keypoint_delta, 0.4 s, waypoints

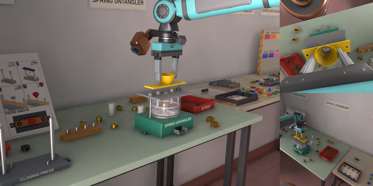R 98 198 1131, 0 100 0, -75 0 -66, 69. Camera 396, 0 23 97, 100 -2 0

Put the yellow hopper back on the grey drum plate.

R500503502493501494505501505
